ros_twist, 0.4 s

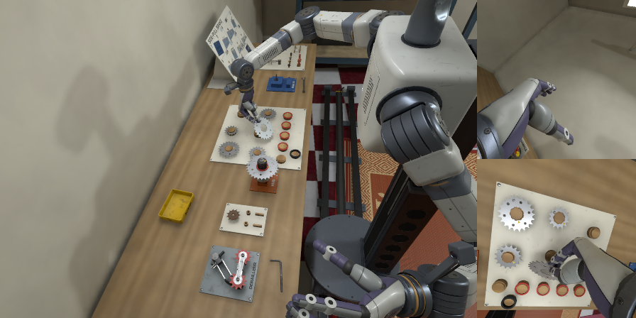R 484 -210 80, -65 32 -69, 62 -30 -72, 0, tips 16 40 124, 25 51 126, 8 51 125, -10 42 56, -22 42 51. L 257 538 448, 95 -30 14, -24 -91 -35, 96, tips 15 12 123, 21 -106 124, 4 -106 125, -13 -107 122, -28 -104 102. Base. Camera 287 715 890, 21 -64 -74, -97 -21 -9

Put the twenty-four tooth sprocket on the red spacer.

right_twist: {linear: {x: 0.002, y: 0.002, z: 0.026}, angular: {x: -0.07, y: -0.18, z: 0.05}}
right_gripper: {position: 0.000}
right_thumb: {thumb_x: 0.000, thumb_y: 0.000, thumb_z: 0.000}
right_index: {index_x: 0.000, index_y: 0.000, index_z: 0.000}
right_middle: {middle_x: 0.000, middle_y: 0.000, middle_z: 0.000}
right_ring: {ring_x: 0.000, ring_y: 0.000, ring_z: 0.000}
right_little: {little_x: 0.000, little_y: 0.000, little_z: 0.000}
left_twist: {linear: {x: 0.000, y: 0.000, z: 0.000}, angular: {x: 0.00, y: 0.00, z: 0.00}}
left_gripper: {position: 0.096}
left_thumb: {thumb_x: 0.000, thumb_y: 0.000, thumb_z: 0.000}
left_index: {index_x: 0.000, index_y: 0.000, index_z: 0.000}
left_middle: {middle_x: 0.000, middle_y: 0.000, middle_z: 0.000}
left_ring: {ring_x: 0.000, ring_y: 0.000, ring_z: 0.000}
left_little: {little_x: 0.000, little_y: 0.000, little_z: 0.000}
cmd_vel: {linear: {x: 0.000, y: 0.000}, angular: {z: 0.000}}
